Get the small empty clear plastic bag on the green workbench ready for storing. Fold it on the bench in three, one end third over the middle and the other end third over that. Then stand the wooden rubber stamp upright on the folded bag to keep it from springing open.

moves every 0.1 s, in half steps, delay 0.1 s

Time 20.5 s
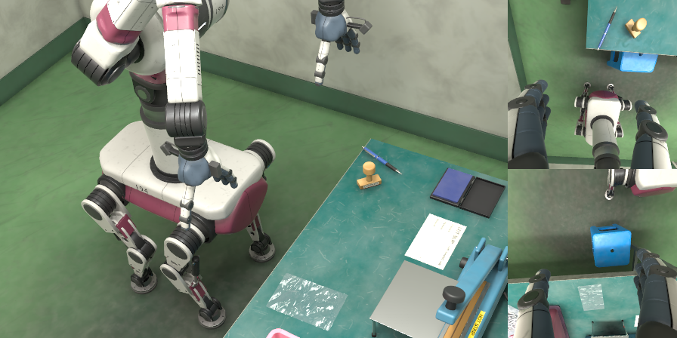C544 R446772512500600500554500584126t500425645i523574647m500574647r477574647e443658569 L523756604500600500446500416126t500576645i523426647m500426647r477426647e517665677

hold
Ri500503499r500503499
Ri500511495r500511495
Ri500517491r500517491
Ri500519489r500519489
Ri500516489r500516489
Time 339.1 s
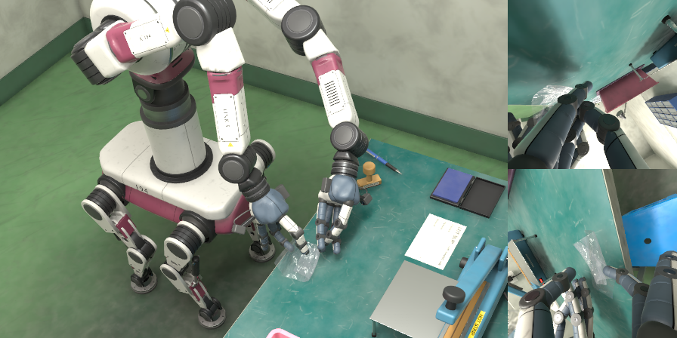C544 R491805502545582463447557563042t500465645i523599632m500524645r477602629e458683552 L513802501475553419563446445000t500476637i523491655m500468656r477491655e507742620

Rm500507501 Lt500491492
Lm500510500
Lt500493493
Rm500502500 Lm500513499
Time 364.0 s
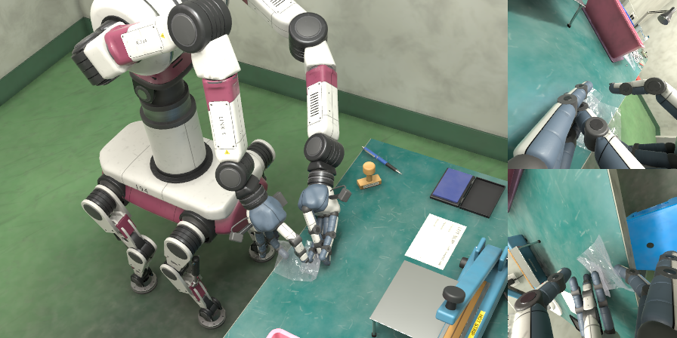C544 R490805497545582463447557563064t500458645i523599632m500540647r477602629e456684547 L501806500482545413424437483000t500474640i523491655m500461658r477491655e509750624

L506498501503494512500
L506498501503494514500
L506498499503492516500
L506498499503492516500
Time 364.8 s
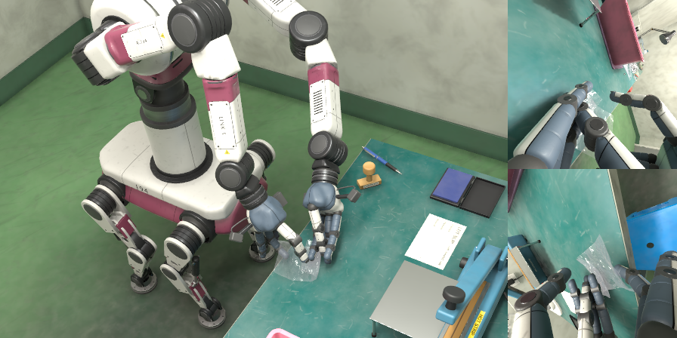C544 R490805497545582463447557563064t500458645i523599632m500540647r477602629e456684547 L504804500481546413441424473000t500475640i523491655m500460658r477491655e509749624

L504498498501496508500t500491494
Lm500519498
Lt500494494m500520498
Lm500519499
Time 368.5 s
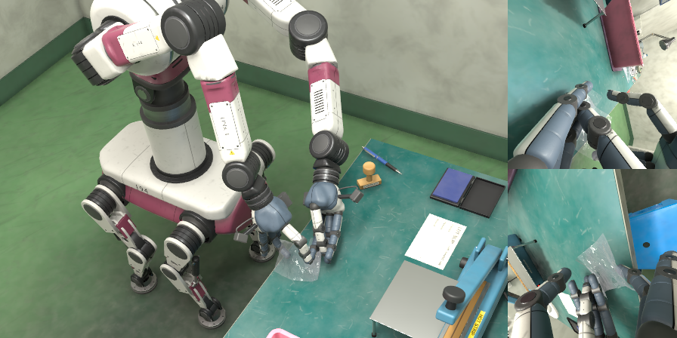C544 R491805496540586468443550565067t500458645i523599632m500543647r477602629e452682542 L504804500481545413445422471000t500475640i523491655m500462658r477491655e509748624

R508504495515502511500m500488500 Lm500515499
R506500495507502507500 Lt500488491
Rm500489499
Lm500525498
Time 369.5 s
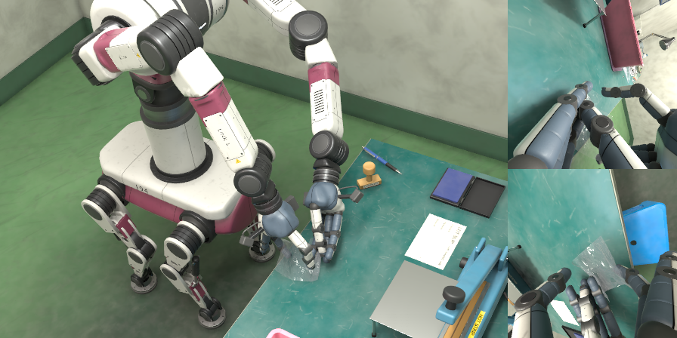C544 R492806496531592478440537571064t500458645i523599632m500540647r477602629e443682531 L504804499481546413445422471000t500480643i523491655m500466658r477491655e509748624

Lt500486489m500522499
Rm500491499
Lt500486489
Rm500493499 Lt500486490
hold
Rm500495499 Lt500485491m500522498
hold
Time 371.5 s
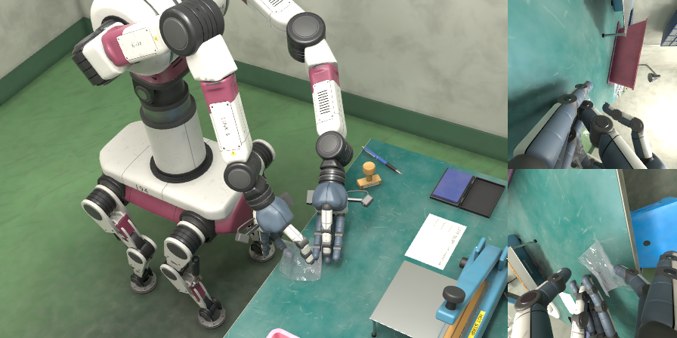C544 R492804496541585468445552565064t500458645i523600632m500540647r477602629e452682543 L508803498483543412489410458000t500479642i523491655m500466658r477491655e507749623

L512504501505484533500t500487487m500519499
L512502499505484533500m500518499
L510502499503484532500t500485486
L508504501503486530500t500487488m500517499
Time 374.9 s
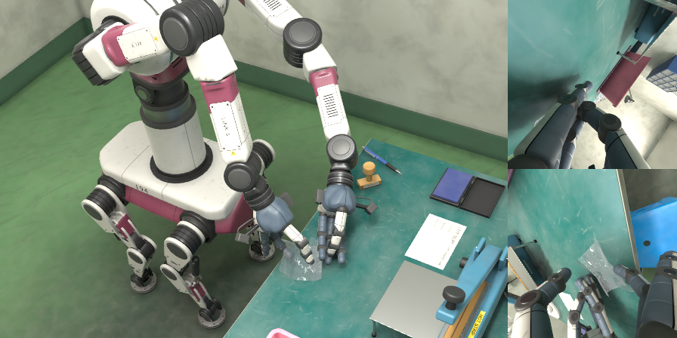C544 R492804496541585468445552565064t500458645i523600632m500540647r477602629e452682543 L513806498483541410536418456000t500478637i523491655m500469657r477491655e505752622

Lt500490491m500513499
Lt500492493m500513498
Lt500490492
Lt500491493m500514498
R502498500 Lt500490492m500515498
Lt500491492m500512499
R504500498 Lt500492493
R506500497 Lt500491491m500516498
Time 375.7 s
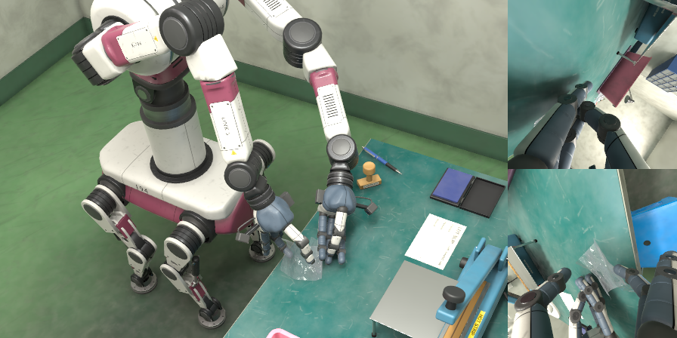C544 R493804496541585468445552565064t500458645i523600632m500540647r477602629e452682543 L513806498483541410536418456000t500477637i523491655m500469656r477491655e505752622

R506500497 Lm500512500
R506498497 Lt500493493m500513500
R506498499 Lt500492493m500516499
Lt500490491m500514499
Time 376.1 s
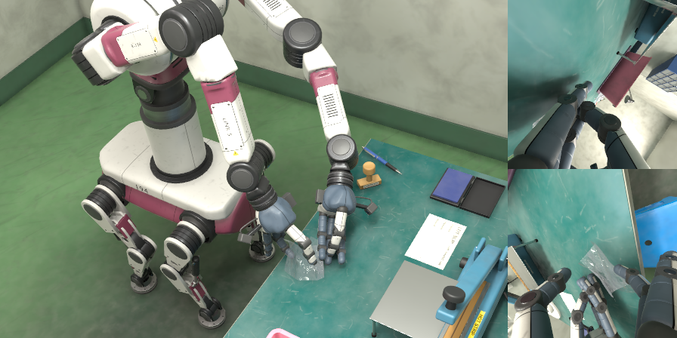C544 R494804495541585468444551565065t500458645i523600632m500541647r477602629e452682543 L513806498483541410536418456000t500478637i523491655m500468657r477491655e505752622

R504500500 Lt500490492m500513499
Lt500491493m500513498
Lt500490492
Lt500491493m500514498
Lt500493493m500516498
Lt500491492m500513499
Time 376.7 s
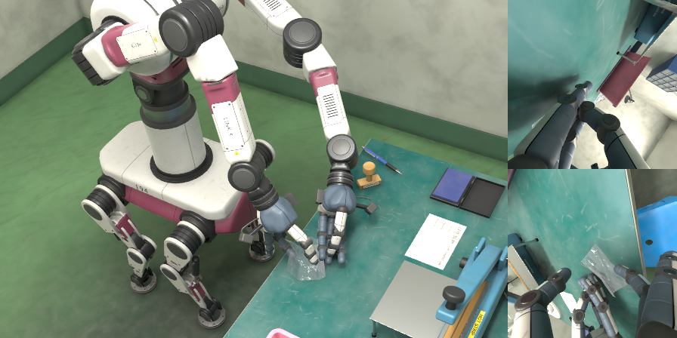C544 R494804495541585468444552565065t500458645i523600632m500541647r477602629e452682543 L513806498483541410536418456000t500477637i523491655m500469656r477491655e505752622

Lt500489490
Lt500492492m500516498
Lm500513499
Lt500492492
Lt500492493m500516498
Lt500491493m500513499
R502498500500498500500
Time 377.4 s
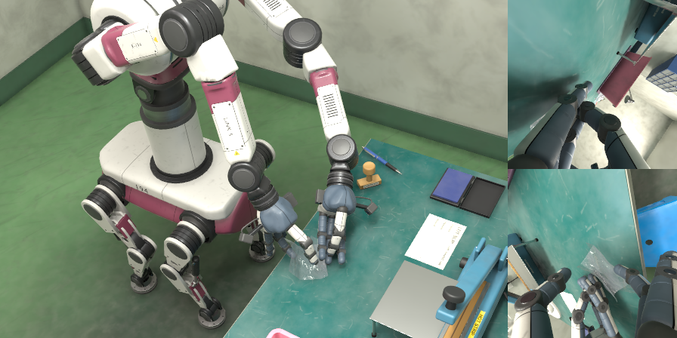C544 R494804495541585468445552565065t500458645i523600632m500541647r477602629e452682543 L513806498483541410536418456000t500477637i523491655m500469656r477491655e505752622

R506498503500494500500 Lt500493494
R508498503500494500500 Lt500490493m500518498
R508498503500494500500 Lm500516499
R506498503500494500500 Lt500489493m500517499
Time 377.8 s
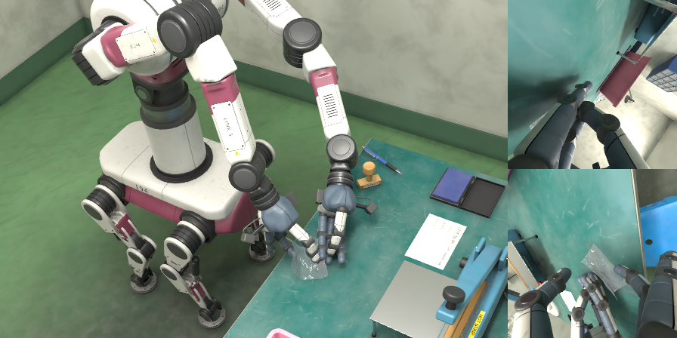C544 R495803496542585469442552563065t500458645i523600632m500541647r477602629e452682542 L512806498483541410536418456000t500476637i523491655m500468656r477491655e505752622

R506500503500494500500 Lt500487491m500522498
R506500503500494500500 Lt500488492m500523498
R506500503 Lt500489493m500527497
Lt500486491m500530497
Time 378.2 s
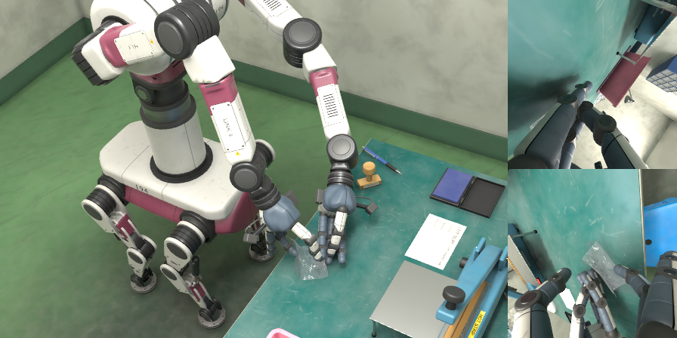C544 R496803496543585471439551561065t500458645i523600632m500541647r477602629e450681540 L513806498483541410536418456000t500476639i523491655m500467657r477491655e505752622

Lt500484488m500532496
R504502500 Lm500535495
Lt500487491
Lm500539494
Lm500544492
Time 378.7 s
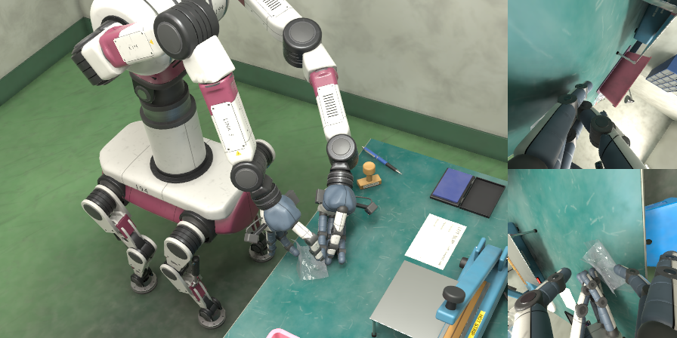C544 R497803496543585471439551560065t500458645i523600632m500540647r477602629e450681540 L513805498483541410536418456000t500476641i523491655m500466658r477491655e505752622

Lt500486490m500546491
Lt500486490m500548489
L500500500t500485490m500550488
Lm500544490
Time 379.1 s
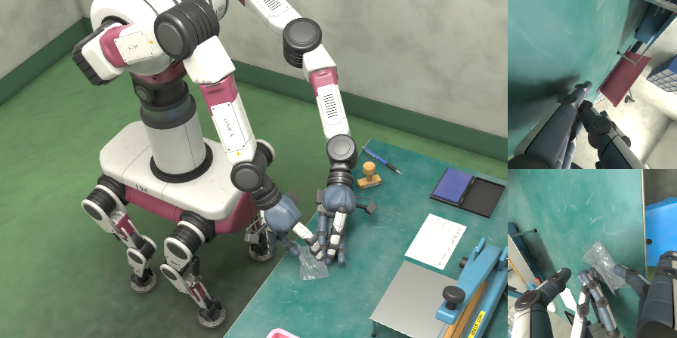C544 R497803496543585471439551561064t500458645i523600632m500540647r477602629e450682540 L512806498483541410536418456000t500479643i523491655m500469658r477491655e505752622

Rm500501500 Lt500485490m500526497
Lt500486491m500523497
Lm500526497
R500502500500498500500m500502500 Lm500530496
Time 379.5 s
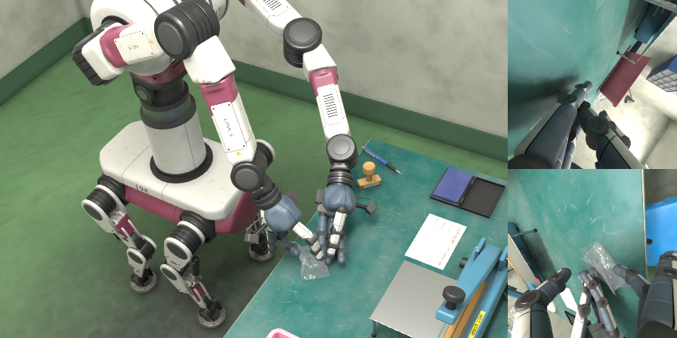C544 R497803496543585471439551561064t500458645i523600632m500540647r477602629e450682540 L512805498483541410536418456000t500478642i523491655m500467658r477491655e505752622

R502502500 Lm500534495
R504500500500498500500 Lm500537494
R506500501500496500500 Lm500539493
R508500499502494500500m500502500 Lm500542492
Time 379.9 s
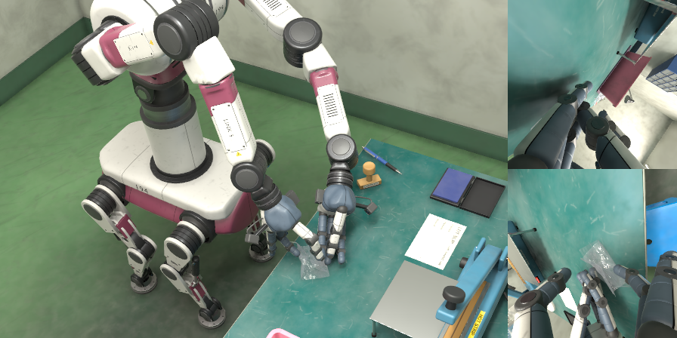C544 R497803496543585472438551560064t500458645i523600632m500540646r477602629e450682540 L512806498483541410536418456000t500477642i523491655m500467658r477491655e505752622

R508500499502494500500 Lm500544490
R508500499500494500500m500502500 Lm500547489
R510500501500494500500 Lm500545490
R508500501502496500500 Lm500525497
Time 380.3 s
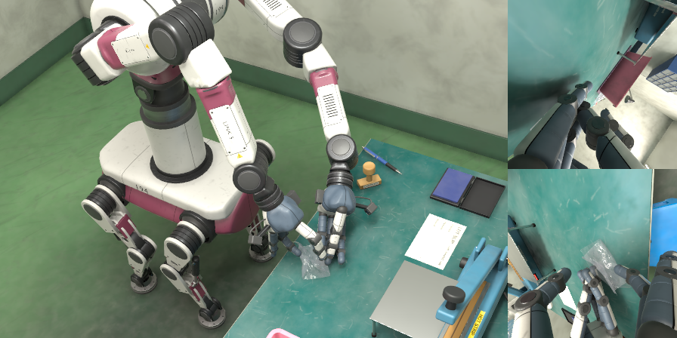C544 R499803496544586474435551557065t500458645i523600632m500541646r477602629e448682537 L512806498483541410536418456000t500478642i523491655m500468658r477491655e505752622

R506502501502496500500m500501501 Lm500522498
Lm500523498
Lm500527497
Lm500530496
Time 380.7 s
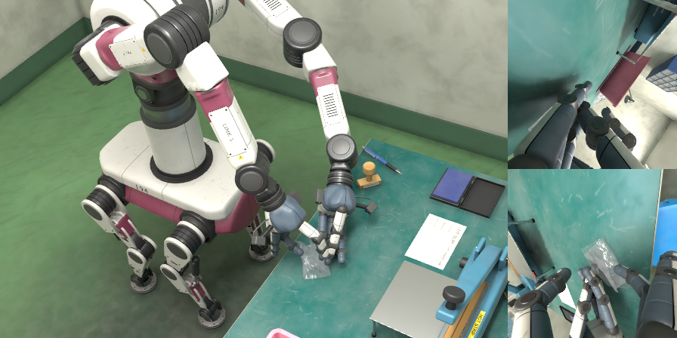C544 R500802496545586476433550555065t500458645i523600632m500540646r477602629e446682534 L513805498483541410536418456000t500477642i523491655m500466658r477491655e505752622

Lm500533495
Lm500535494
Lm500538493
L502500500502496504500m500540492
Rm500502500 L502502500501492508500m500541492
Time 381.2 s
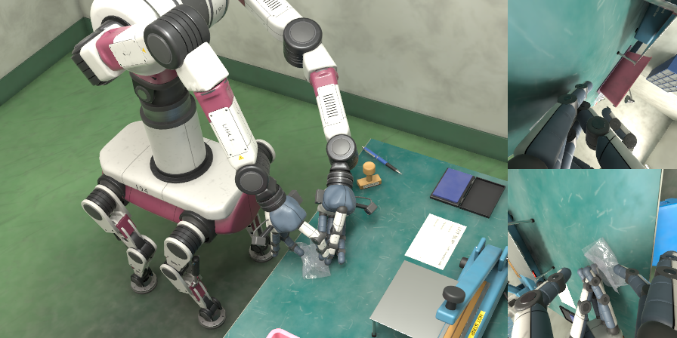C544 R500803496545586476433550555064t500458645i523600632m500540647r477602629e446682534 L512806498483541410536418456000t500477642i523491655m500468658r477491655e505752622

L504502500503488512500m500537493
L504502502505484514500m500528496
L504502502507484515500m500527497
Rm500503500 L504502502505484516500m500526497
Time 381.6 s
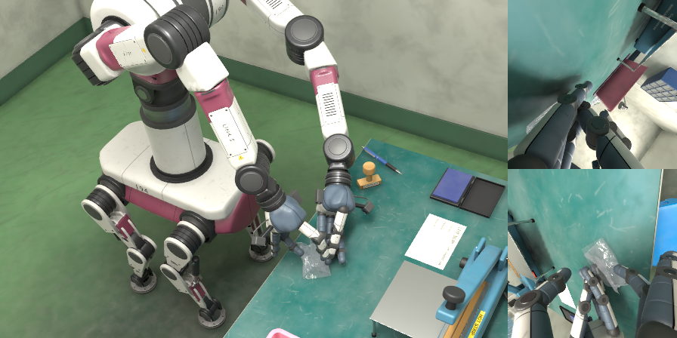C544 R500803496545586476433550555064t500458645i523600632m500540647r477602629e446682534 L513806499488542410548423458000t500478642i523491655m500468658r477491655e506750623

L504502500505484516500m500527497
L504504500505484514500m500533495
Rm500503501 L502502500505488510500m500535494
L502502500503494508500m500538493
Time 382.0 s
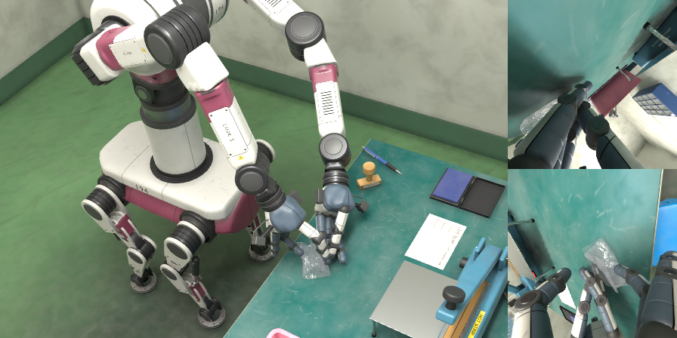C544 R500803496545586476433550555065t500458645i523600632m500540646r477602629e446682534 L514806499493544410560430461000t500478642i523491655m500467658r477491655e508748623

Lm500530496
L502500500500498500500m500521498
Lm500526497
Rm500502500 L500500500500500500500m500530496
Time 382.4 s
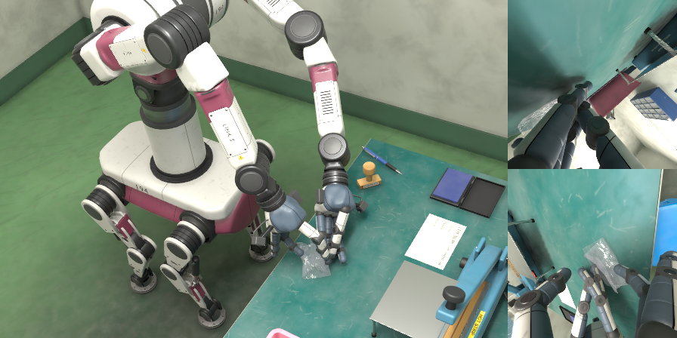C544 R500803496545586476433550555065t500458645i523600632m500541647r477602629e446682534 L514806499494545411563432462000t500477642i523491655m500467658r477491655e508747622

R502502500 Lm500533495
R502502500500498500500 Lm500535494
R504502500 Lm500538493
R506502501502496502500 Lm500535494
R506504501502496504500 Lm500528496
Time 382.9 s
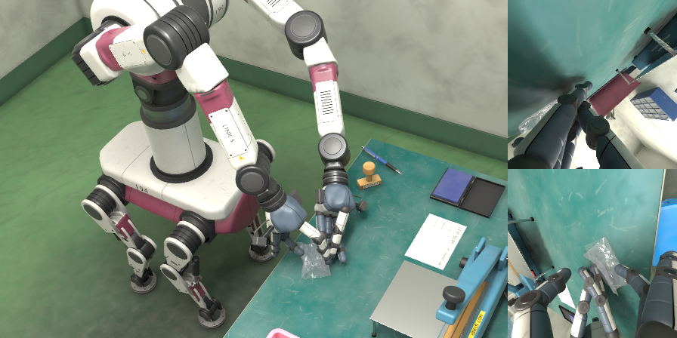C544 R500803497545587477432549555066t500458645i523600632m500542647r477602629e446682534 L514806499494545411563432462000t500478642i523491655m500468658r477491655e508747622

R508504499502494502500m500501500 Lm500531496
R508504499502494502500m500499500 Lm500534495
R508504499504494502500m500499500 Lm500539493
R508504499504494502500 Lm500541492
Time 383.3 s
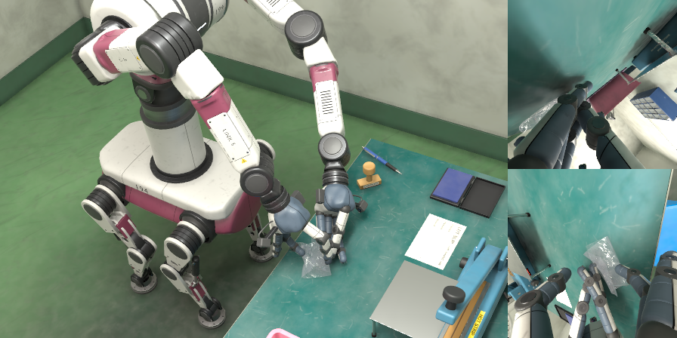C544 R501803497543588480429546553067t500458645i523600632m500542647r477602629e442683530 L514806499494545411563432462000t500478643i523491655m500467658r477491655e508747622

R508502499502494502500m500498500 Lm500543491
R508502501502494502500 Lm500545489
R508502501 Lm500547488
R504502498500498500500m500498500 Lm500542490
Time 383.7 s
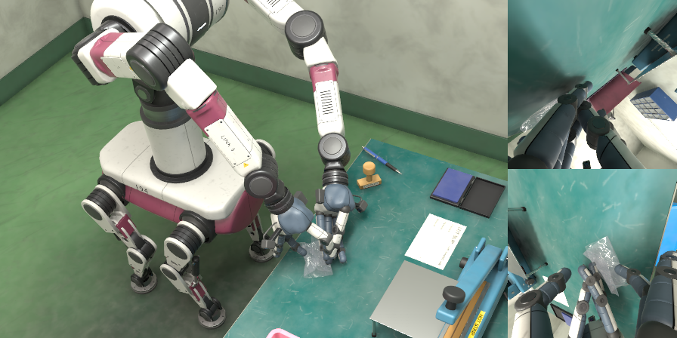C544 R503804497542590484425544550066t500458645i523600632m500542646r477602629e438685524 L514806499494545411563432462000t500479643i523491655m500470658r477491655e508747622

R502502500 Lm500536493
Rm500498500 Lm500539492
hold
Rm500498501 Lm500544489
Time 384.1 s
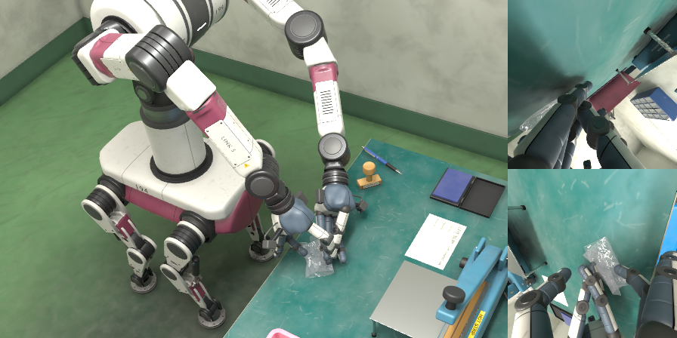C544 R503804497541590484425543550065t500458645i523600632m500541646r477602629e437686524 L514806499494545411563432462000t500479643i523491655m500469658r477491655e508747622

Lm500546488
Lm500548487
Lm500550485
Lm500552484
Lm500553483
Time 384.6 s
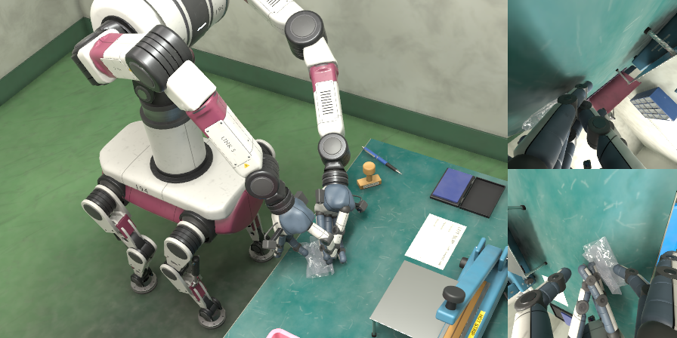C544 R503804497542590484425544550064t500458645i523600632m500539647r477602629e437686524 L514806499494545411563432462000t500480644i523491655m500471658r477491655e508747622

Lm500555481
R502502498 Lm500557480
Rm500501500 Lm500559478
R504502500500498500500 Lm500540490
